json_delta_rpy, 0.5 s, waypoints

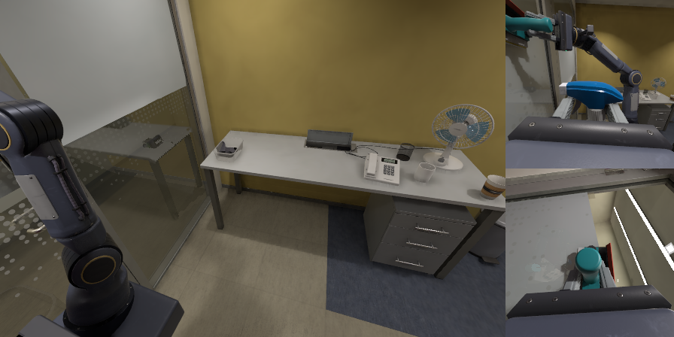R 485 -57 1661, 66 75 6, -1 -7 100, 30. L 322 84 1511, 0 -100 -1, -100 0 -6, 54. Base. Camera -454 -57 1607, 30 -76 -58, -94 -33 -6

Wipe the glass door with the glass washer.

{"right": {"position": {"x": 2.8, "y": -1.3, "z": -7.6}, "rotation": {"roll": 0.7, "pitch": -0.4, "yaw": -0.8}, "grip": 0.00}, "left": {"position": {"x": 0.6, "y": 0.3, "z": 0.2}, "rotation": {"roll": 0.0, "pitch": 0.1, "yaw": 0.0}, "grip": 0.48}, "base": {"forward": 0.1, "left": 0.0, "turn_left": 0.0}}
